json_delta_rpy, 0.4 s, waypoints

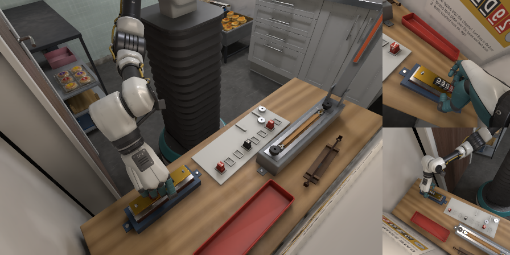R 581 -523 67, -2 2 -100, 100 0 -2, 30, tips 16 16 107, 16 78 107, 6 43 73, -10 40 64, -21 39 57. Base. Camera 848 -593 551, -57 38 -73, 62 78 -8

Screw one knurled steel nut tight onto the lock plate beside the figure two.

{"arm": {"position": {"x": -0.8, "y": -0.7, "z": 30.0}, "rotation": {"roll": 0.1, "pitch": 0.1, "yaw": 0.0}, "thumb": {"thumb_x": -0.7, "thumb_y": -0.2, "thumb_z": 0.3}, "index": {"index_x": 0.0, "index_y": 0.7, "index_z": -0.3}, "middle": {"middle_x": 0.0, "middle_y": 0.1, "middle_z": 0.5}, "ring": {"ring_x": 0.0, "ring_y": 0.0, "ring_z": 1.9}, "little": {"little_x": 0.2, "little_y": 0.1, "little_z": 2.2}}, "base": {"forward": 0.0, "left": 0.1, "turn_left": 0.0}}
